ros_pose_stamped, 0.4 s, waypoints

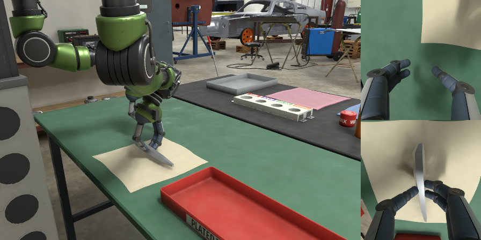R 294 -10 39, -7 0 -100, 100 -4 -7, 9, tips 0 -13 143, 12 13 145, -12 13 145. L 413 145 75, 31 -4 -95, -94 12 -31, 43, tips 0 31 146, 12 -29 146, -12 -29 146. Base. Camera -230 -706 450, 65 68 -35, 72 -70 -2
right_pose: {position: {x: 0.2942, y: -0.0103, z: 0.0392}, orientation: {x: -0.722, y: -0.691, z: 0.025, w: 0.023}}
right_gripper: {position: 0.0090}
right_thumb: {thumb_x: 0.0000, thumb_y: -0.0129, thumb_z: 0.1429}
right_index: {index_x: 0.0115, index_y: 0.0135, index_z: 0.1454}
right_middle: {middle_x: -0.0115, middle_y: 0.0129, middle_z: 0.1454}
left_pose: {position: {x: 0.4128, y: 0.1451, z: 0.0754}, orientation: {x: -0.652, y: 0.742, z: -0.119, w: 0.103}}
left_gripper: {position: 0.0431}
left_thumb: {thumb_x: 0.0000, thumb_y: 0.0308, thumb_z: 0.1456}
left_index: {index_x: 0.0115, index_y: -0.0293, index_z: 0.1463}
left_middle: {middle_x: -0.0115, middle_y: -0.0293, middle_z: 0.1463}
base: {forward: 0.0000, left: 0.0000, turn_left: 0.000}

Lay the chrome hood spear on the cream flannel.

right_pose: {position: {x: 0.2947, y: -0.0100, z: 0.0354}, orientation: {x: -0.722, y: -0.690, z: 0.040, w: 0.043}}
right_gripper: {position: 0.0000}
right_thumb: {thumb_x: 0.0000, thumb_y: 0.0075, thumb_z: 0.1332}
right_index: {index_x: 0.0115, index_y: -0.0073, index_z: 0.1347}
right_middle: {middle_x: -0.0115, middle_y: -0.0042, middle_z: 0.1378}
left_pose: {position: {x: 0.4130, y: 0.1451, z: 0.0754}, orientation: {x: -0.652, y: 0.742, z: -0.119, w: 0.103}}
left_gripper: {position: 0.0433}
left_thumb: {thumb_x: 0.0000, thumb_y: 0.0311, thumb_z: 0.1449}
left_index: {index_x: 0.0115, index_y: -0.0294, index_z: 0.1467}
left_middle: {middle_x: -0.0115, middle_y: -0.0294, middle_z: 0.1467}
base: {forward: 0.0000, left: -0.0001, turn_left: 0.000}
